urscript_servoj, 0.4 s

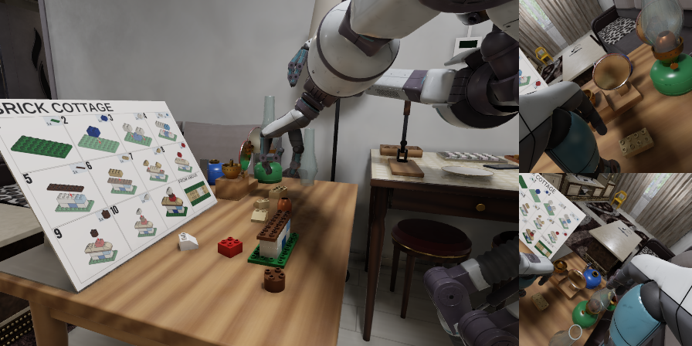R joints 135 60 -61 133 82 -103 69, 579 -198 1094, 0 0 -100, 100 0 0, 119, tips 21 -14 152, 30 130 154, 6 130 155. L joints 145 35 -110 123 59 -63 82, 683 -16 848, 0 -1 -100, -96 29 -1, 27, tips 21 -25 153, 22 -89 154, 9 -54 92. Torso joints 265. Camera 673 792 1024, 8 -97 -23, -100 -8 1
servoj([2.3574, 1.0390, -1.0566, 2.3173, 1.4359, -1.7917, 1.1985]) # right
rq_move(0) # right
set_thumb([0.021, -0.014, 0.152]) # right
set_index([0.030, 0.130, 0.154]) # right
set_middle([0.006, 0.130, 0.155]) # right
servoj([2.5230, 0.6152, -1.9246, 2.1401, 1.0229, -1.1034, 1.4264]) # left
rq_move(197) # left
set_thumb([0.021, -0.025, 0.153]) # left
set_index([0.022, -0.089, 0.154]) # left
set_middle([0.009, -0.054, 0.092]) # left
set_torso([0.265])

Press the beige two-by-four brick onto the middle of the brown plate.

servoj([2.3596, 1.0383, -1.0545, 2.3158, 1.4385, -1.7922, 1.1983]) # right
servoj([2.4724, 0.5287, -1.9095, 2.0960, 0.9875, -1.1236, 1.4657]) # left
rq_move(195) # left
set_index([0.022, -0.092, 0.154]) # left
set_middle([0.008, -0.054, 0.093]) # left
